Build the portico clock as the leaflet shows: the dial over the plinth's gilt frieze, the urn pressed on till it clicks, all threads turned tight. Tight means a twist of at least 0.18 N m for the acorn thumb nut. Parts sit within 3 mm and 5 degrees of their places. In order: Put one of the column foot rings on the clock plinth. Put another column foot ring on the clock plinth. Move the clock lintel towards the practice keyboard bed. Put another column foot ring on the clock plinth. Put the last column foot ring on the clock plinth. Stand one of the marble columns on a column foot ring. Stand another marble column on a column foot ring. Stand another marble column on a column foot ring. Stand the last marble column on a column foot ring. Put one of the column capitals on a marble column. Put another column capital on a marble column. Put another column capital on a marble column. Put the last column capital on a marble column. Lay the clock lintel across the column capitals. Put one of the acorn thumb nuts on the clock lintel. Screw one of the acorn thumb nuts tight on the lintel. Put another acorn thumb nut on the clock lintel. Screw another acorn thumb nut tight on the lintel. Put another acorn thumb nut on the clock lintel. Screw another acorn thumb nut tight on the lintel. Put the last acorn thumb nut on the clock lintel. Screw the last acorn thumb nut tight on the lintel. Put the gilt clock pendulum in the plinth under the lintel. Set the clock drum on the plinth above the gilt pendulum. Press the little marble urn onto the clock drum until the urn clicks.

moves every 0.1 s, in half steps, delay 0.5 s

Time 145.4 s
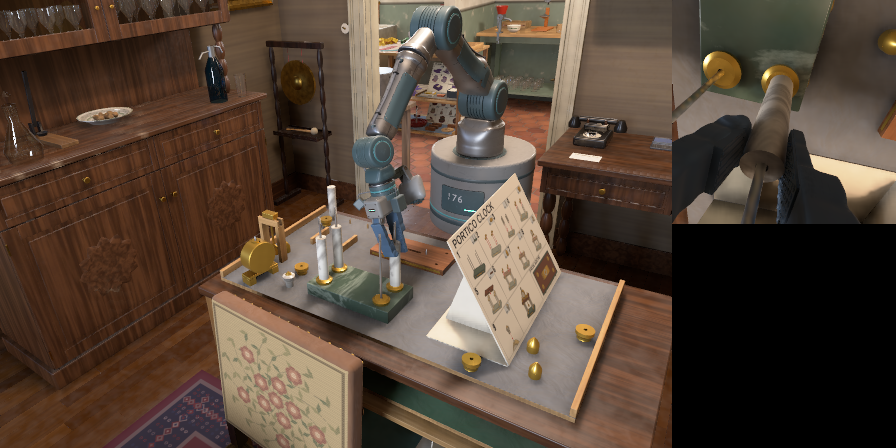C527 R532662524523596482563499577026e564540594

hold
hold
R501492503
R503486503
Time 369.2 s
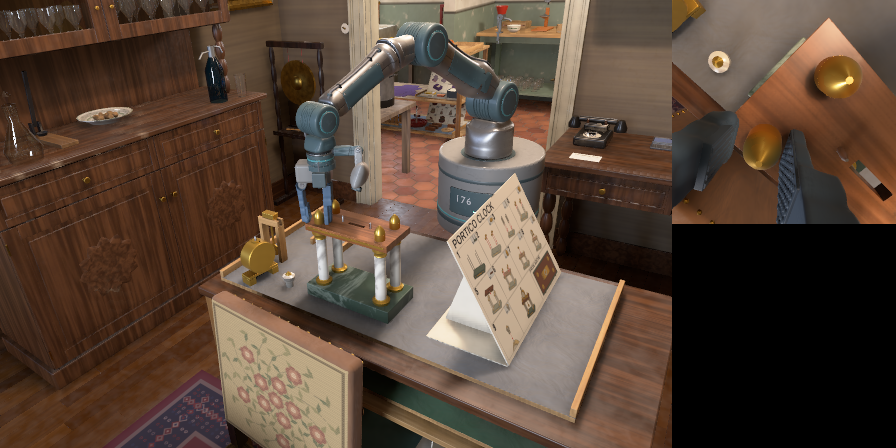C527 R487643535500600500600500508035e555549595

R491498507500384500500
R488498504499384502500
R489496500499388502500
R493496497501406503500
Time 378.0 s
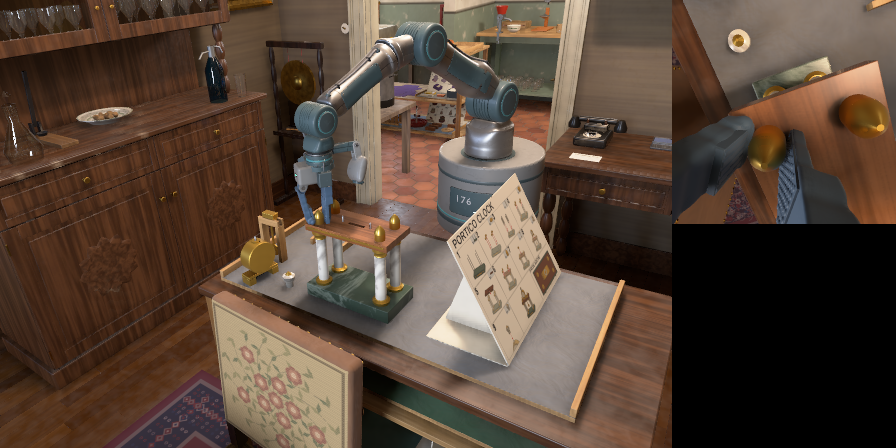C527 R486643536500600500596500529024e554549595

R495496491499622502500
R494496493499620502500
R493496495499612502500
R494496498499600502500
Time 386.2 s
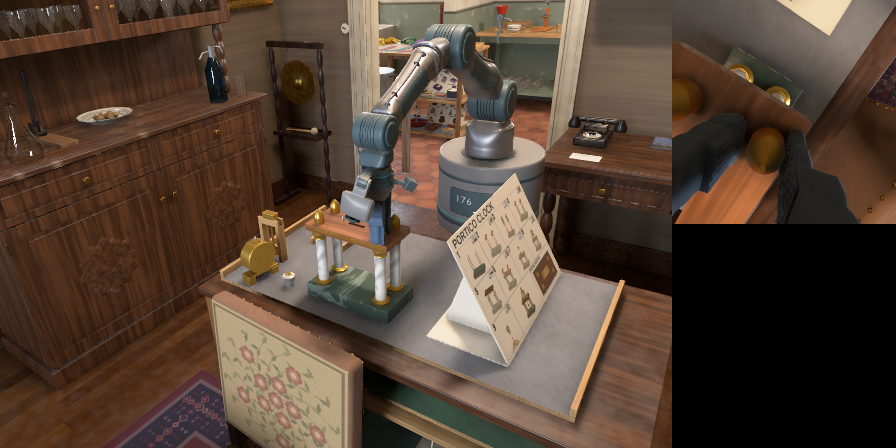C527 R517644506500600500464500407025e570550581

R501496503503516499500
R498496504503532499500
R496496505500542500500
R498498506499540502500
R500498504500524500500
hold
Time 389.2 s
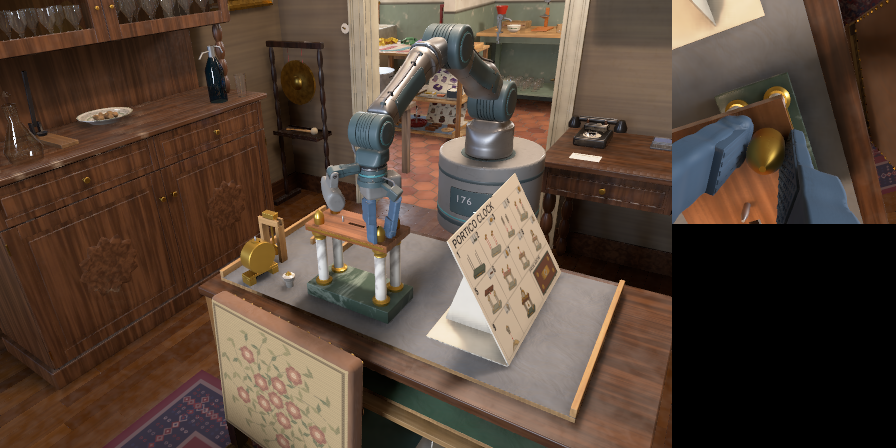C527 R516644508500600500406500467025e569550582

hold
R502494501
R502488501
R499474502
R497462503500498500500
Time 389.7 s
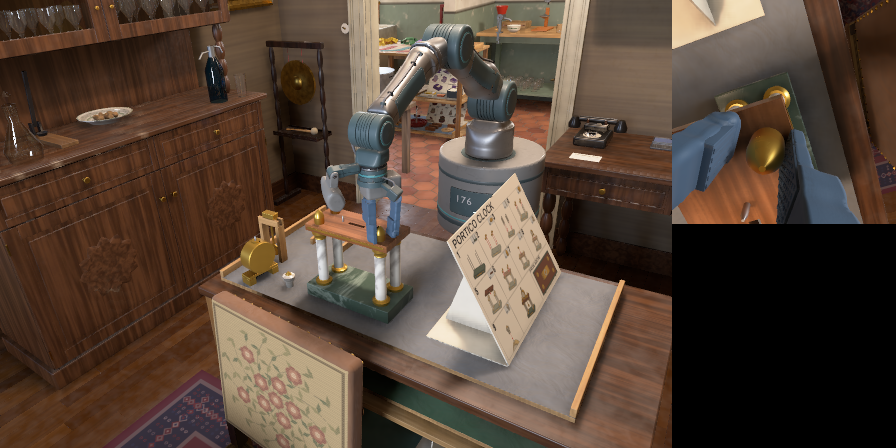C527 R516644508500600500406500467034e569550582

R490448509500490500500
R482442516500478500500
R471444529498458499500
R460458540499442497500
R451472551499426497500
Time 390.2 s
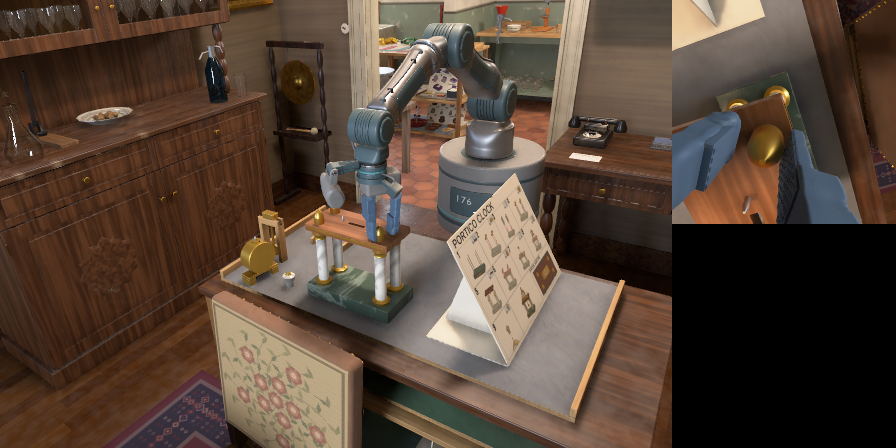C527 R515639508500600500406500466034e569549582

R446484558499418497500
R445492564499412497500
R445496564499412497500
R445500564501412498500
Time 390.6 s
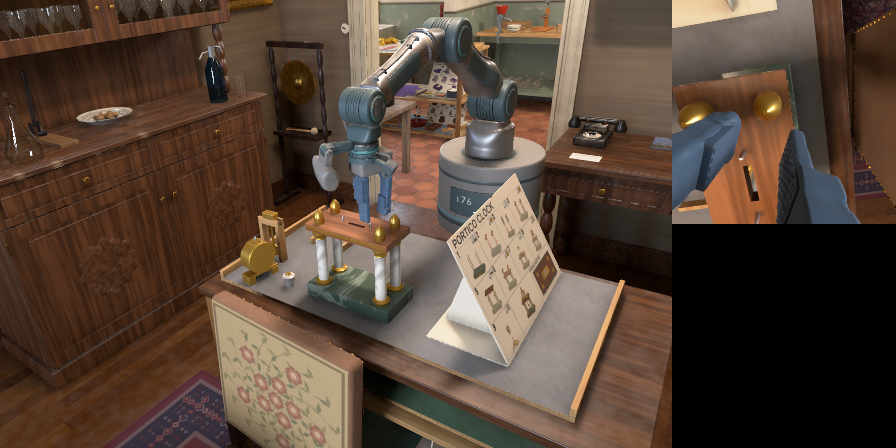C527 R509629513501600500419501442034e567546586

R445502564500412500500
R447502565498410499500
R447502565498410499500
R446506566498412499500
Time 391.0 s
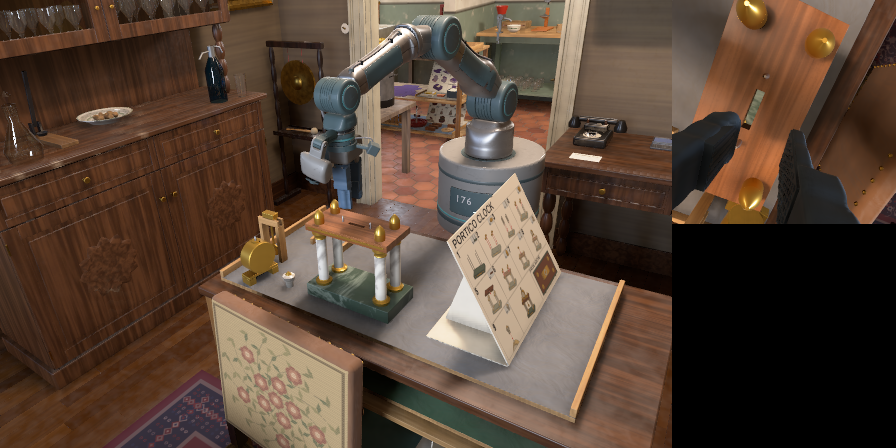C527 R498627525503600500466501406034e561545592

R444508566498412499500
R446510566498412499500
R449512565500410500500
R449514565499410502500
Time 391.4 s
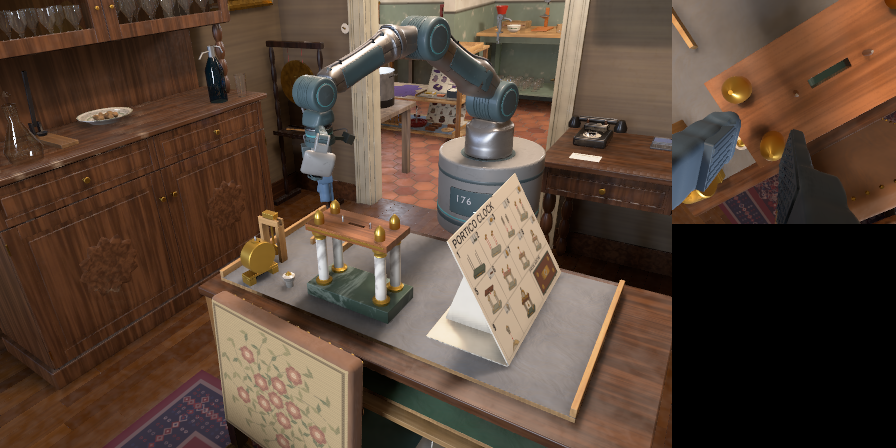C527 R486628538504600501529500404034e555546598

R449514565497412501500
R451516566498412499500
R452520564500412500500
R452524564499412502500
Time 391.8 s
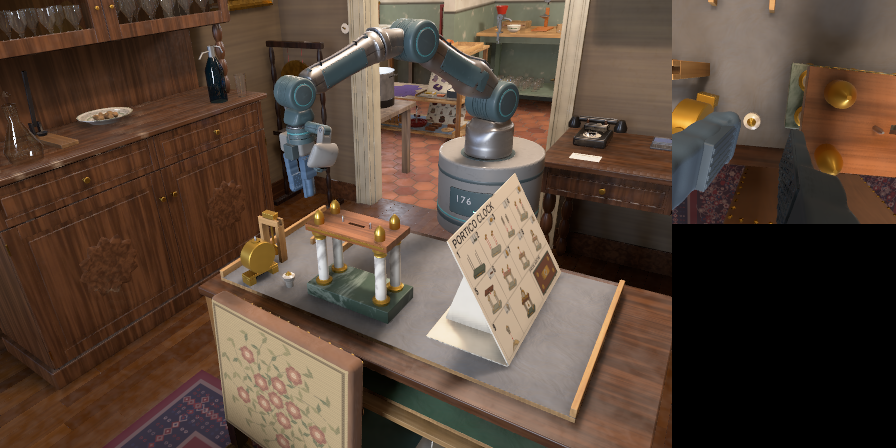C527 R474631551504600502580498440034e549548603

R452524564497412501500
R453528567497412501500
R453532565497416501500
R459530557497426501500
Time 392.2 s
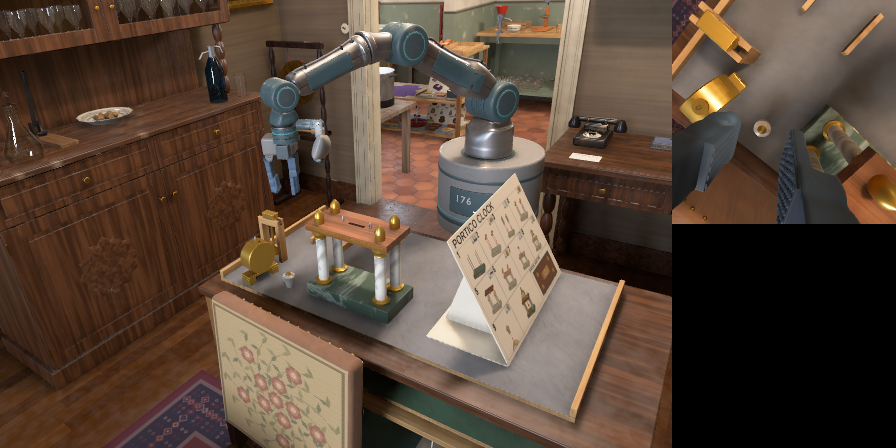C527 R463635565503600503600497499034e543552609

R467528549497440501500
R477520534499460502500
R488514523499476502500
R496504509
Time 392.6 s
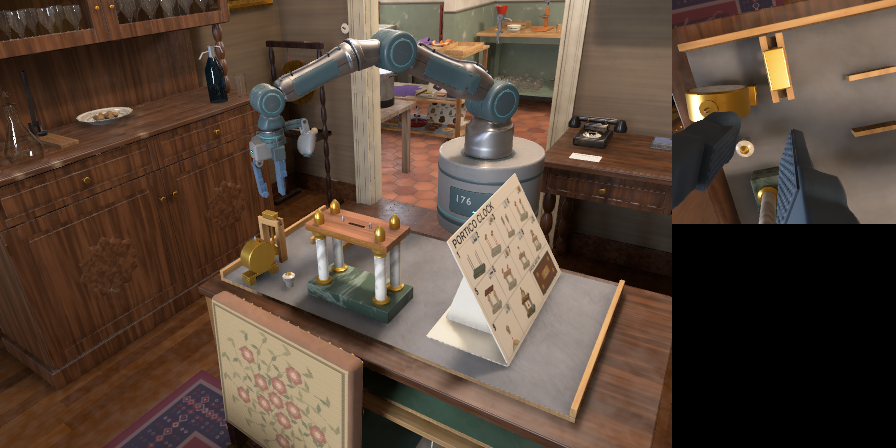C527 R452641578501600501582498557034e537556615

hold
R504496502
hold
hold
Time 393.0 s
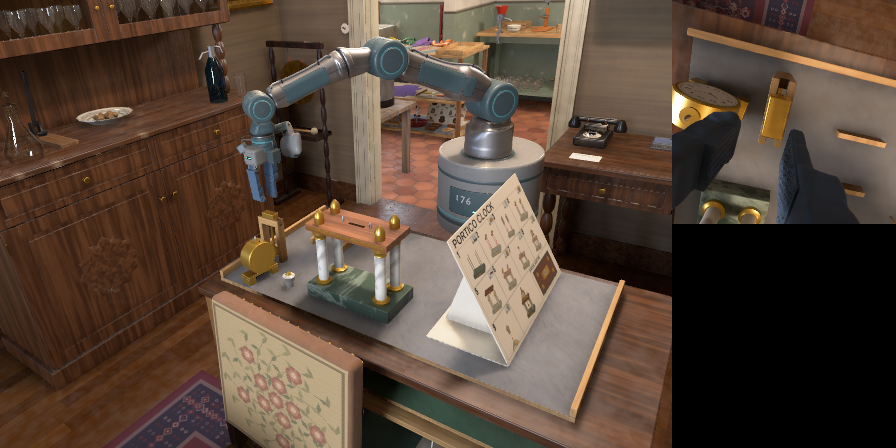C527 R446647586501600500560499580034e533561619

hold
R506496500
hold
hold
R504496500
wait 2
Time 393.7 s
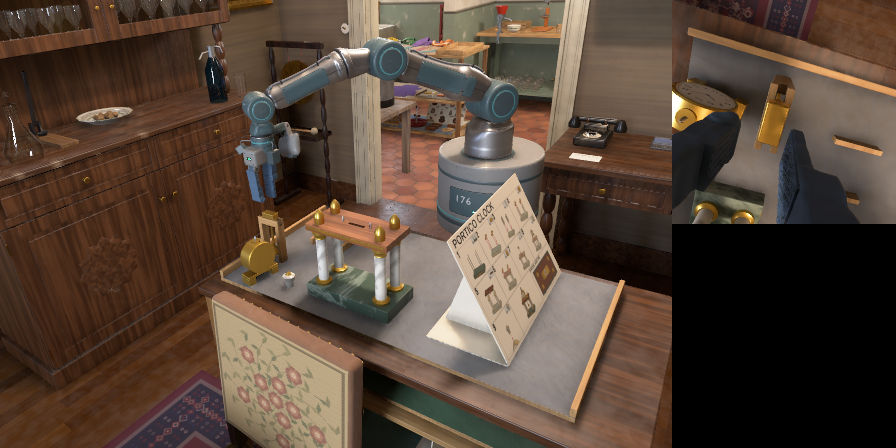C527 R446647586501600500559500581034e533561619

R504502502500498500500
R504508502
R504518502500498500500
R504524500
R504532500499498502500
R504534502
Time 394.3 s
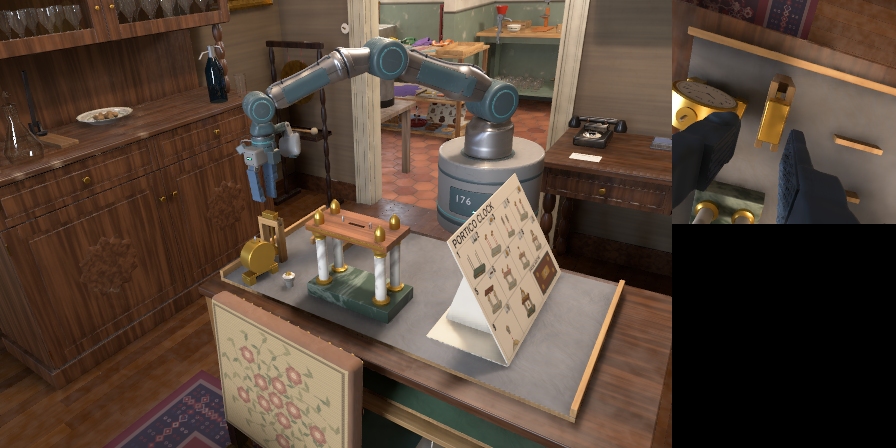C527 R446647586501600500559500581034e533561619

R504532502500498500500
R504530502
R504526500
R503518499
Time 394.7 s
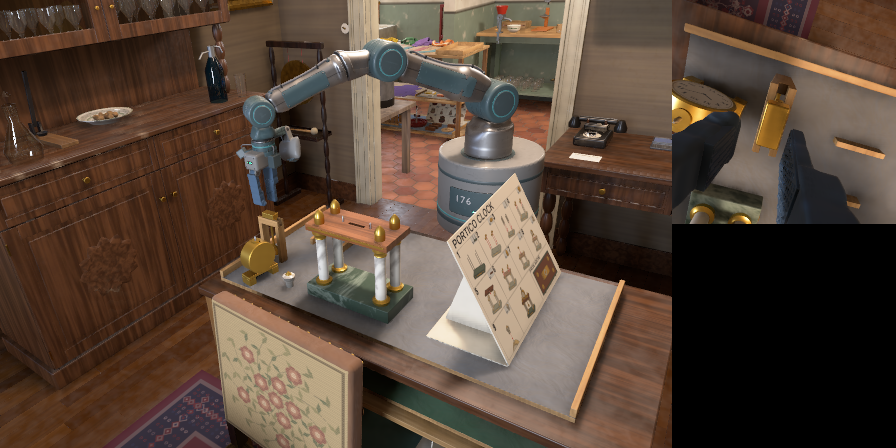C527 R446651586501600500558500582034e532562619

R503510499
R503506499
R503502499
R503500499
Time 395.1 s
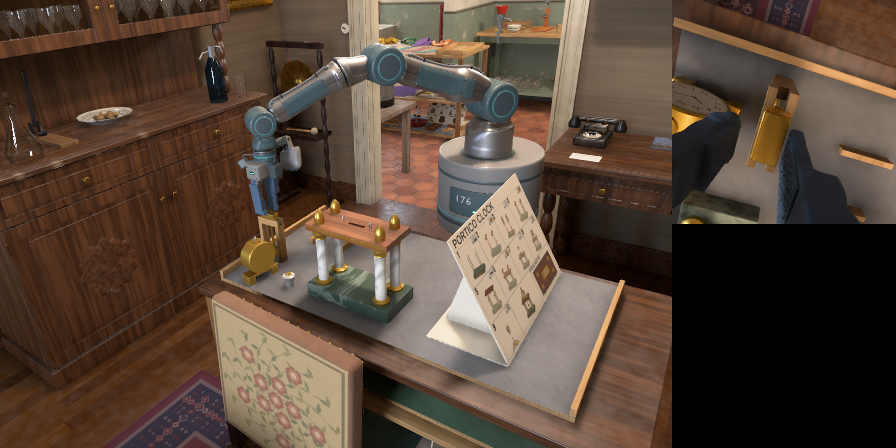C527 R446659586501600500557499582034e531566618

hold
R503498499499500502466
hold
hold
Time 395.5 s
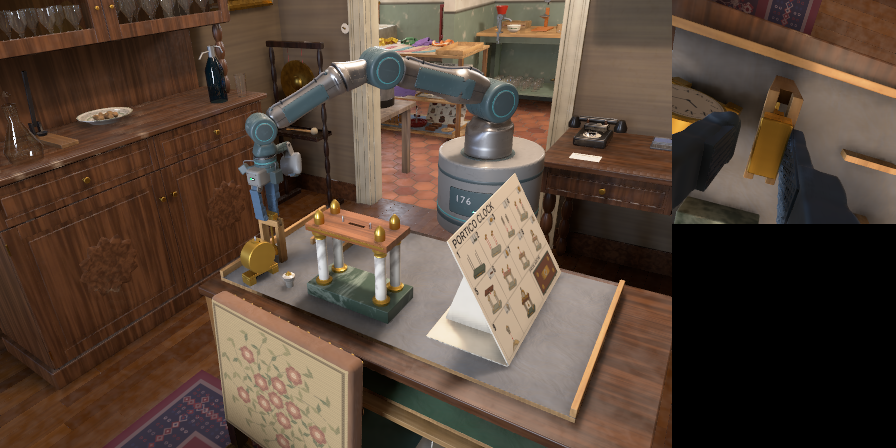C527 R446661586501600500557499582034e530567618

hold
hold
R503498499500500500500
hold
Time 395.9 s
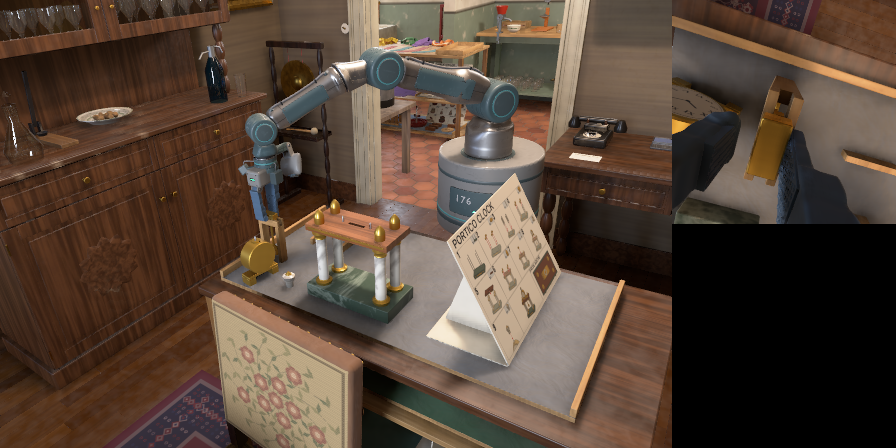C527 R446662586500600500557500582032e531567618

hold
R503494499
R503486499
R503472499
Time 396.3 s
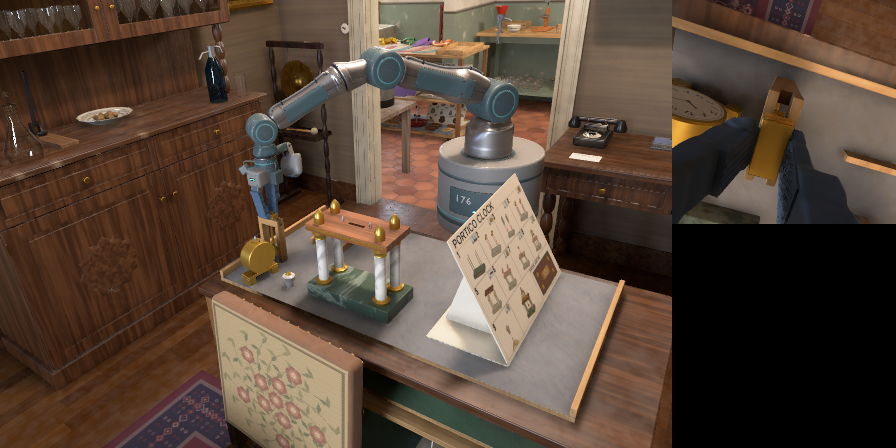C527 R446662586500600500557500582021e530567618

R502458501
R502442501
R504432502
R504426502
R504428502
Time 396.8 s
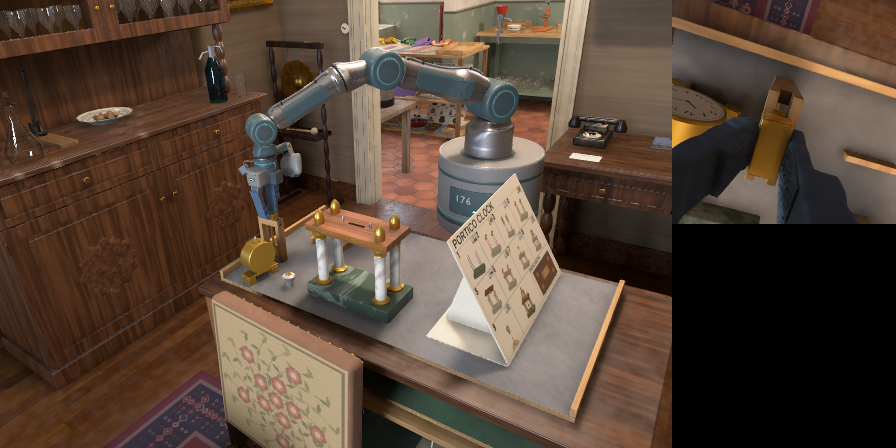C527 R446661585501600501557499582021e531566618

R504428502
R504428502
R504426500
R507426499
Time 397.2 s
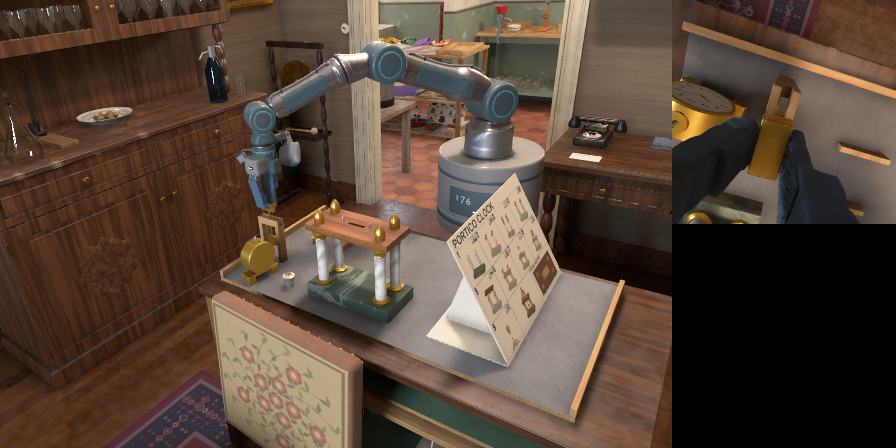C527 R446650585500600500557500582021e533561619

R515424489
R529424477
R547428461
R562436446499500497500
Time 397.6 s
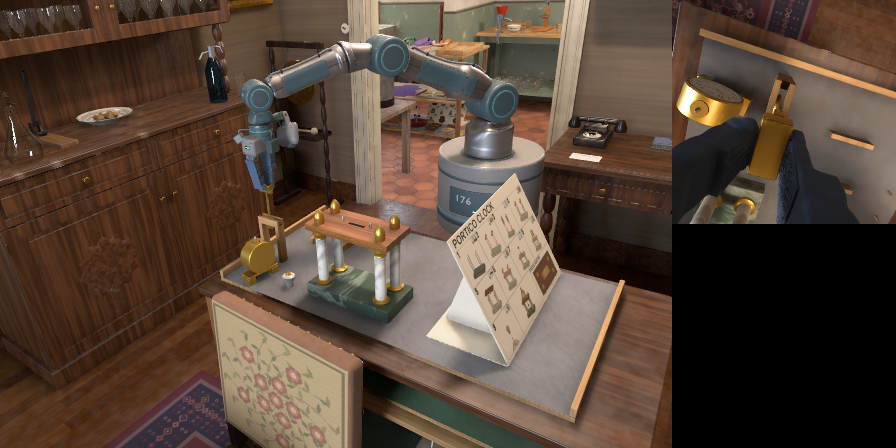C527 R446635585500600500557500582021e534557619

R576442432
R584450422499502497500
R589452420497502497500
R589456420497502497500
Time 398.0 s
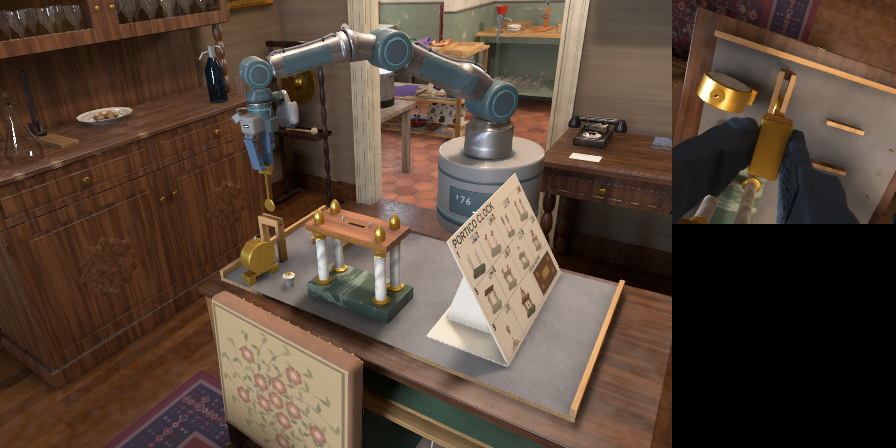C527 R449620582500600500557500582021e539551618

R591462421497502497500
R594468420496502498500
R596474421496500498500
R597484423496500498500
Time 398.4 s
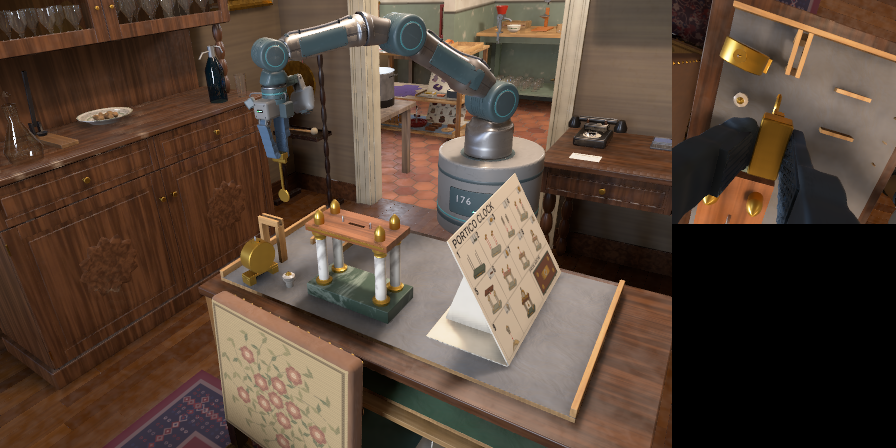C527 R464610568501600500558499582021e549541613

R595500429500502500500
R589512433501502503500
R575520445505502504500
R559524457505502504500
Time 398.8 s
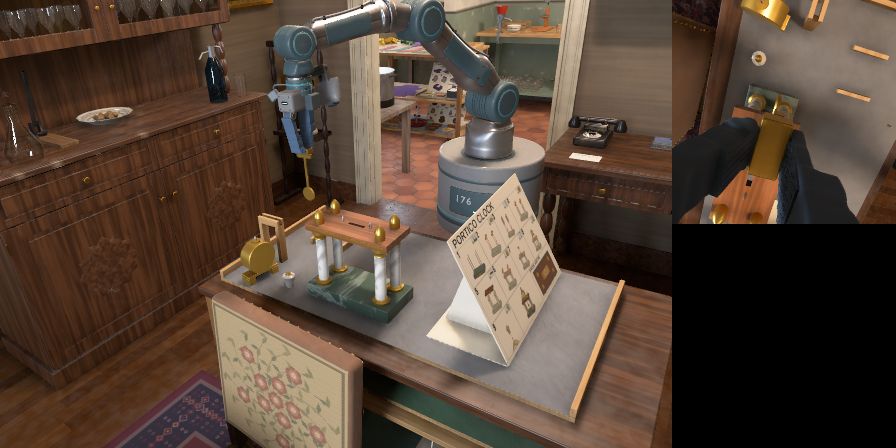C527 R482603551503600498559500581021e560534608

R537522474504500502500
R523514486502500501500
R510504496
hold
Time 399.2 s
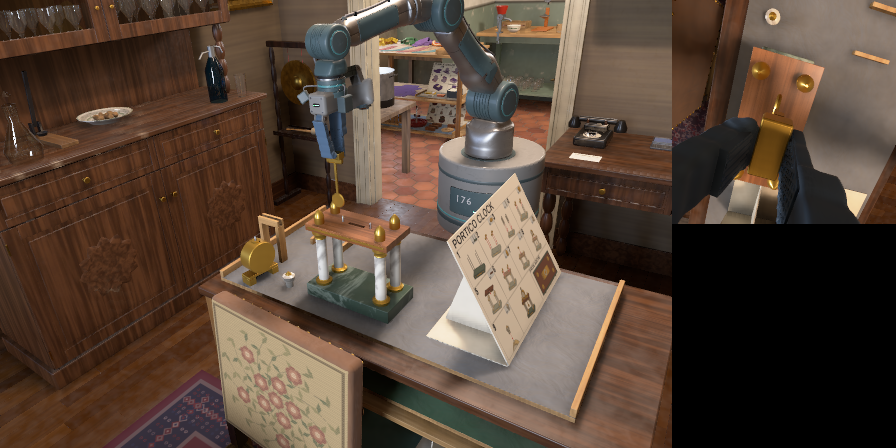C527 R501604536502600498560501580021e569530603

hold
R501498503
hold
R501500503
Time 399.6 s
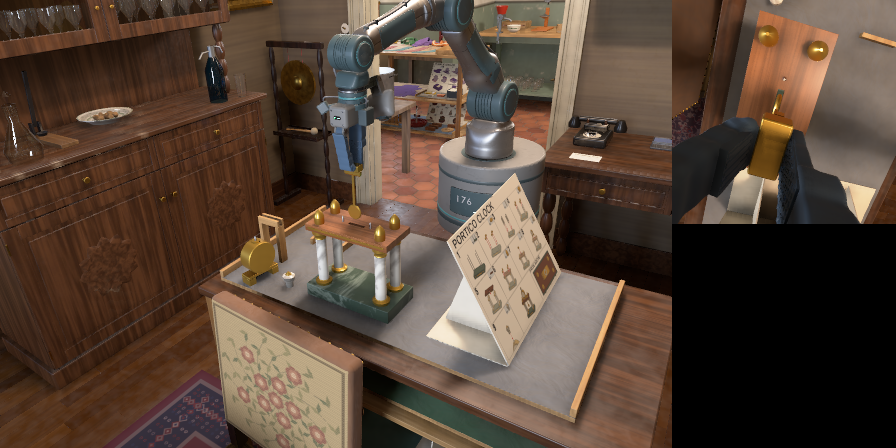C527 R508608531500600501560499580021e572530600

hold
R501498503
hold
hold
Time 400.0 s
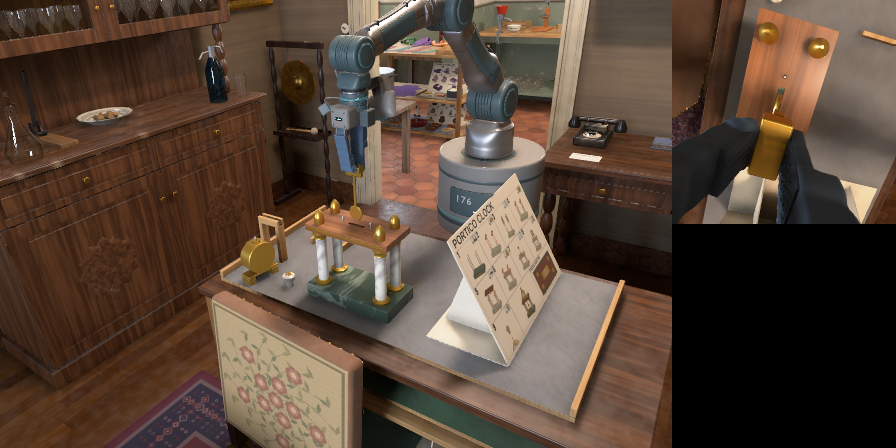C527 R508608531500600501560499580021e572530600

R502500501
R504504502
R503510503
R503512503498500499500
R503516503
R502522501
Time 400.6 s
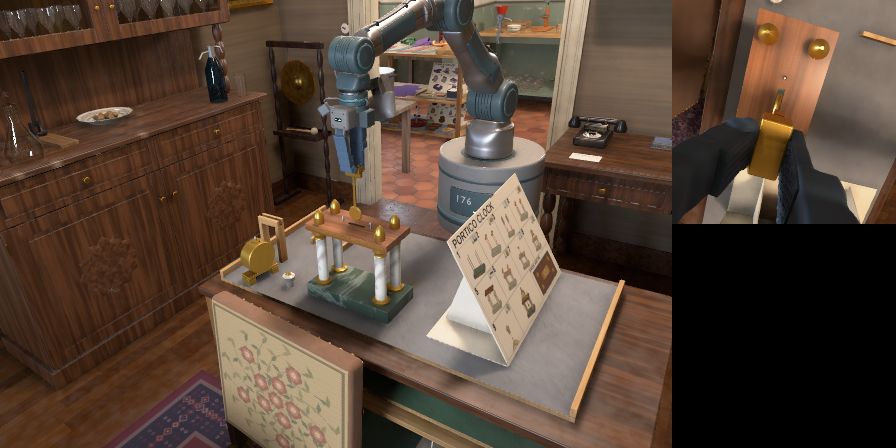C527 R507609531500600501560499580021e571530600

R502530501
R504536502
R504544502
R504552502
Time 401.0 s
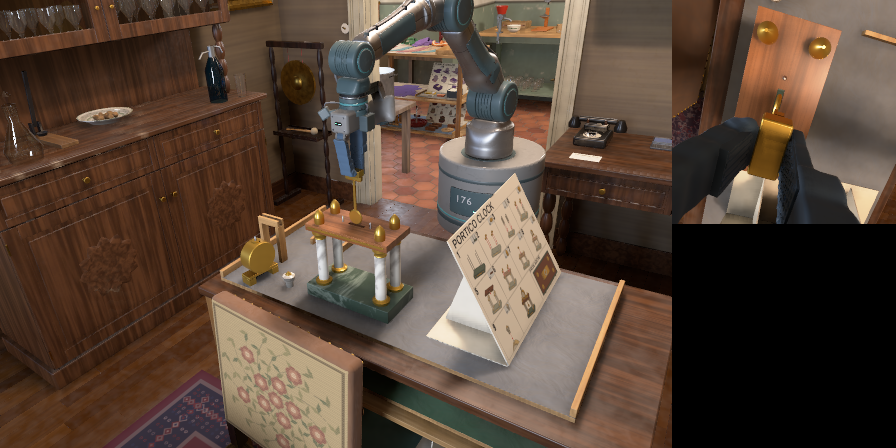C527 R507612531500600500560500580021e571530600

R502558501
R501560503
R501554503
R503548503
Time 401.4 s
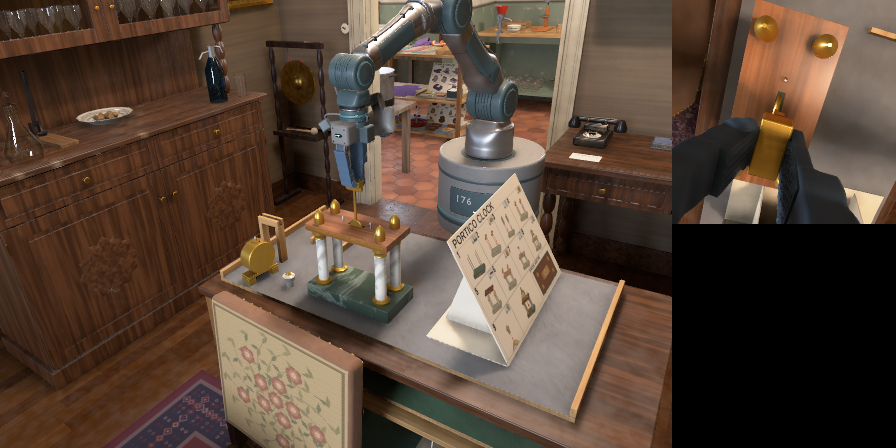C527 R508620531500600500560500580021e570532599

R504538502
R504528502
R502516501
R502508501
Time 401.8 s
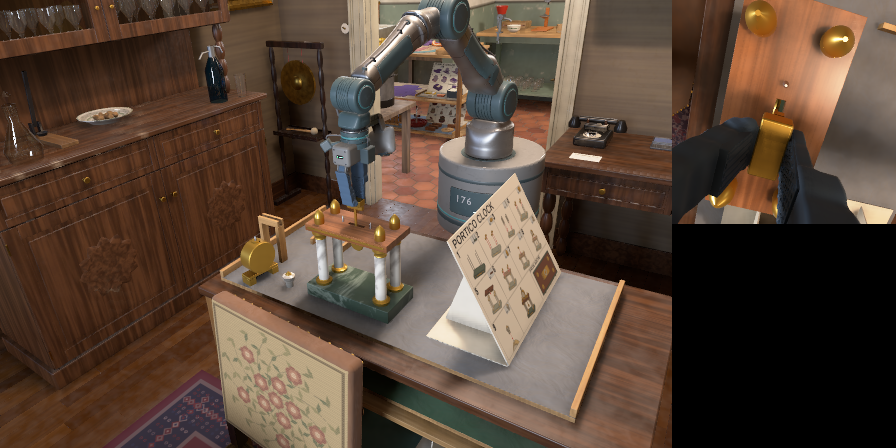C527 R507633531500600500560500580021e568535597

R502502501
hold
hold
hold
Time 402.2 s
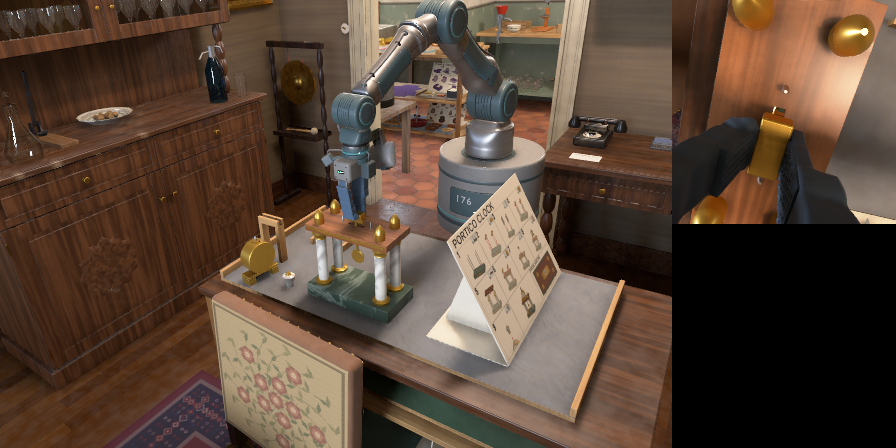C527 R507640531500600500560500580021e567537595

hold
hold
R504494502
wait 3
R502498501
R501500503
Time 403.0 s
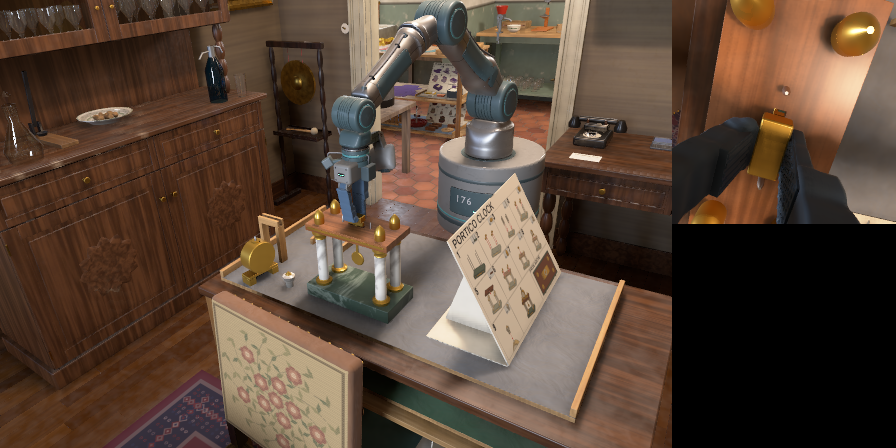C527 R507640531500600500560500580021e567537595

R501502503
R503504503
R504506502
R502506501
R502506501
R502506501
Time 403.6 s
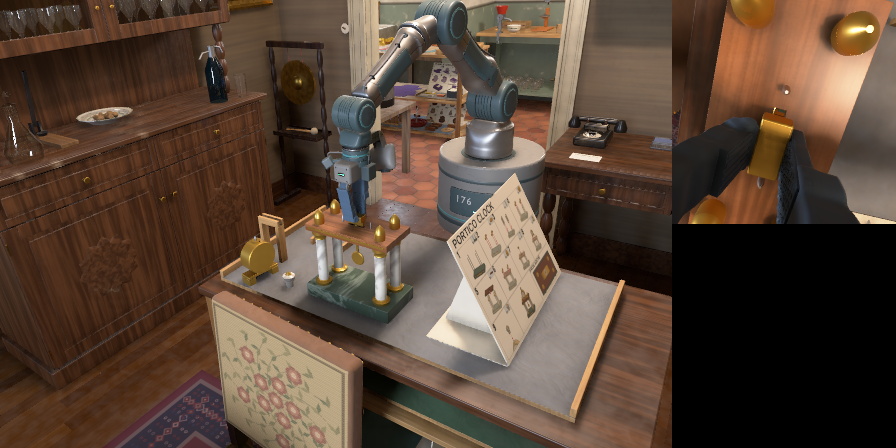C527 R507640531500600500560500580021e567537595

R502504501
R502502501
hold
hold
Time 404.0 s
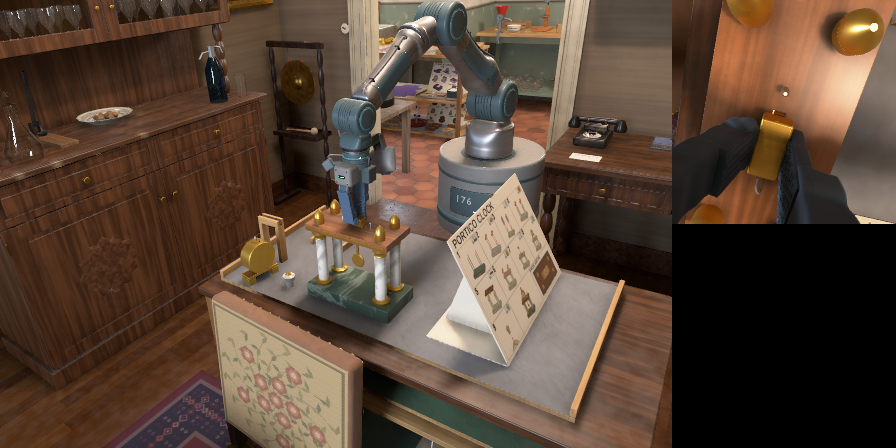C527 R508642531500600500560499580021e566538595

hold
R502498501500500500513
hold
hold
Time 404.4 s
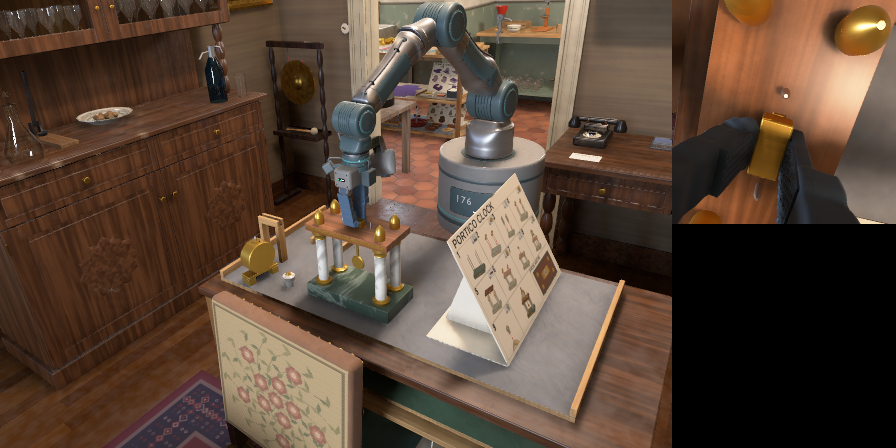C527 R508644531500600500560500580021e566538594

hold
hold
hold
hold
hold
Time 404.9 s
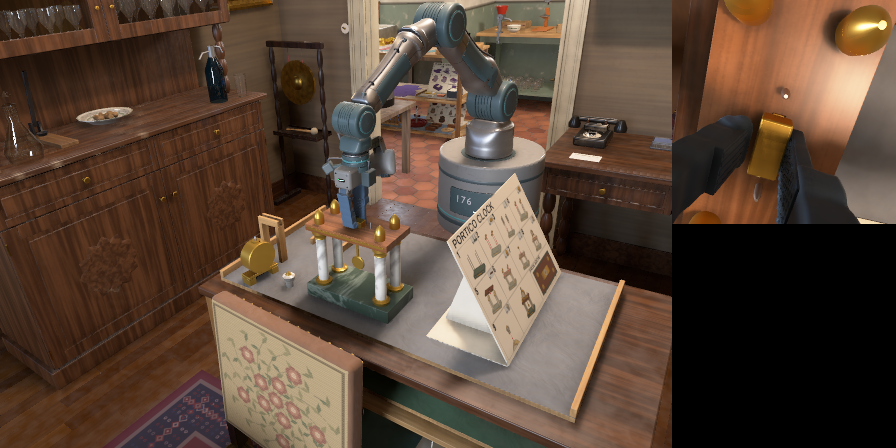C527 R508644531501600500560499580034e566538594

R504494502
R503488503
R502474505500502500500
R501462509498506499500
R485450515496516498500
R466448525496530498500
R435456536493548497500
R415470543491564496520
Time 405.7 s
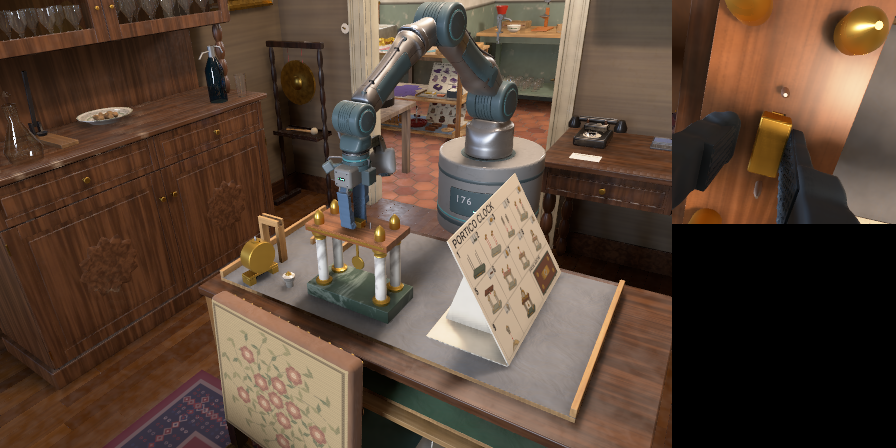C527 R508642532501600500560499580034e566537595

R396490548487578495500
R389506547486584496500
R386526546486586498500
R390540541485584500500
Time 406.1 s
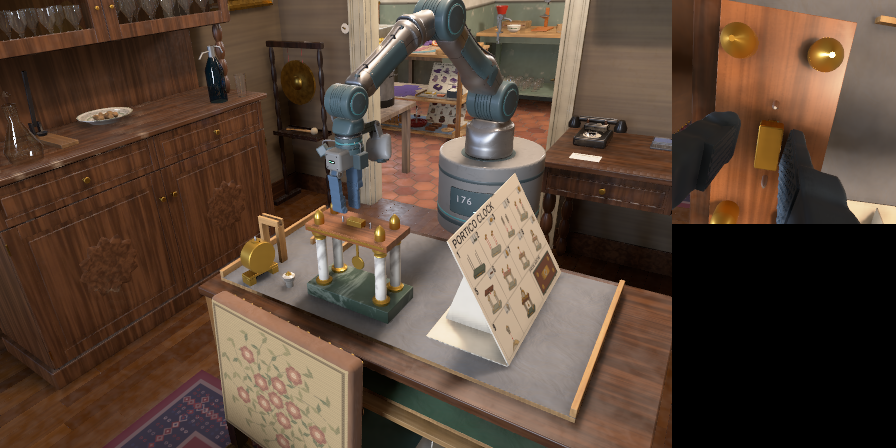C527 R501632536502600497575501566034e564535600

R394556536487582501500
R397566533486580503500
R403576529487574505500
R413578527487568505500
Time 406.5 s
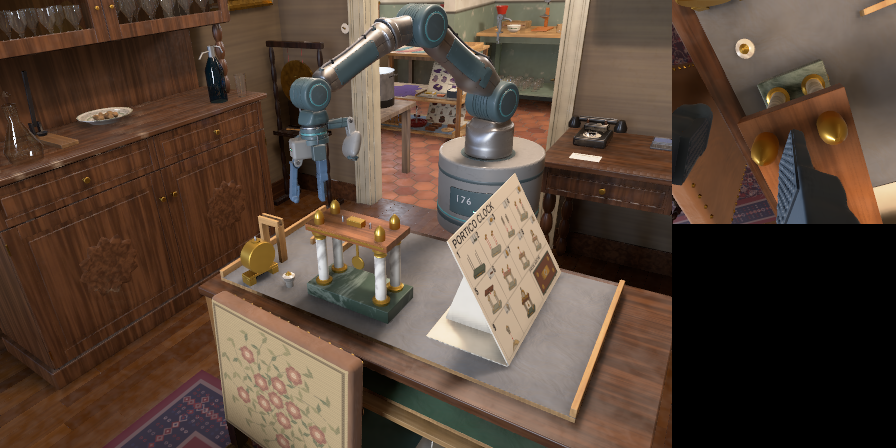C527 R478633545500599487599502513054e553541606

R430570523489554506500
R445558518492542508500
R465538511495526507500
R482524506498514506500
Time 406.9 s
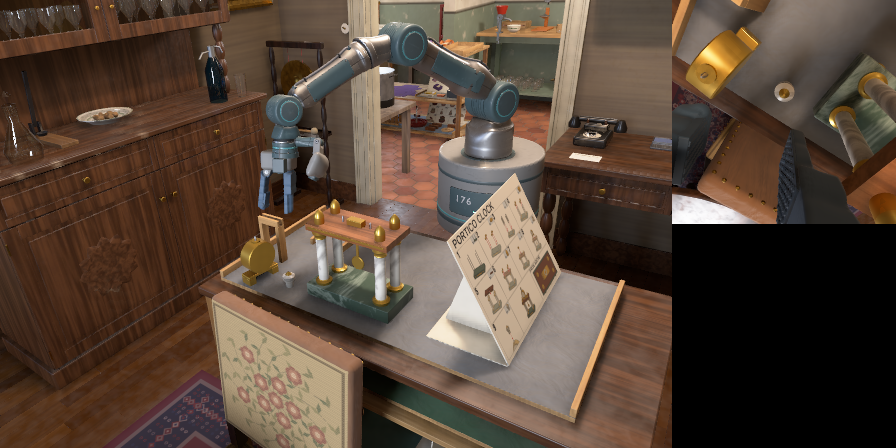C527 R456647552491598480590500457054e542553609

R495508502498506504500
R502502501
hold
hold
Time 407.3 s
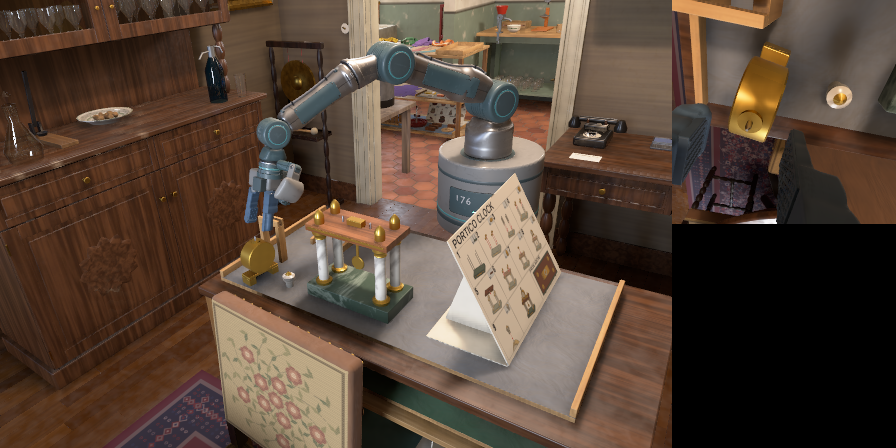C527 R443659556481596479572499431054e535564610

hold
hold
R504496500
hold
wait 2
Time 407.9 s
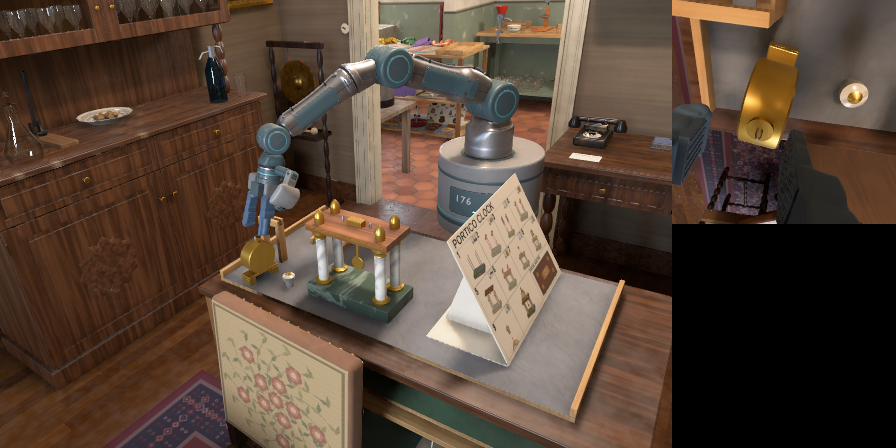C527 R442661556479596479571500429054e535564610

R503502499
R501510498
R500520496
R497528492
R496534490
R495540491
R495538491
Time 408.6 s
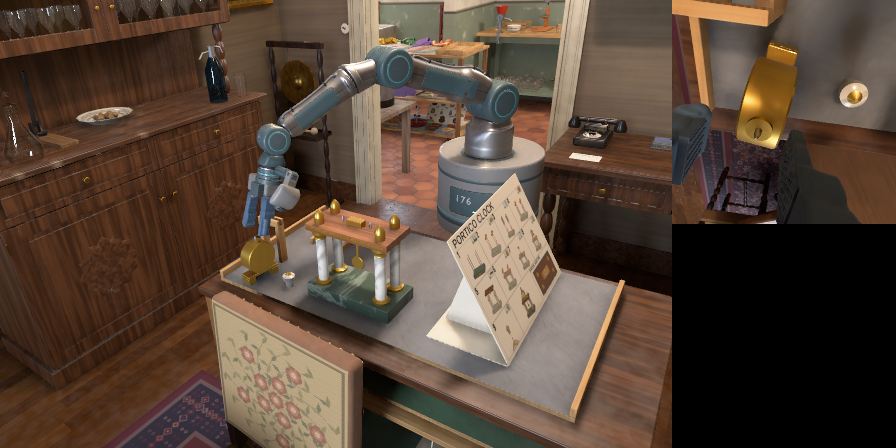C527 R442662556479596479571500429054e535565610

R495536491
R496530494
R499526497
R500516500
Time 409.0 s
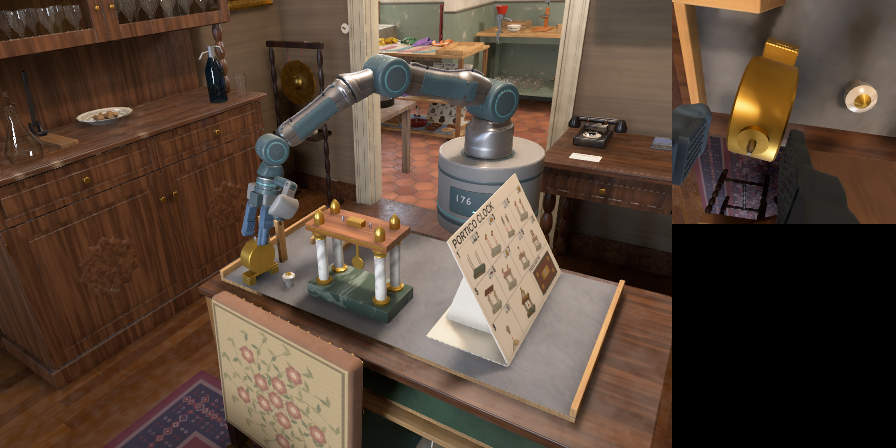C527 R440670554480596479571500429054e533572608

R502510501
R501502503
R501500503
hold
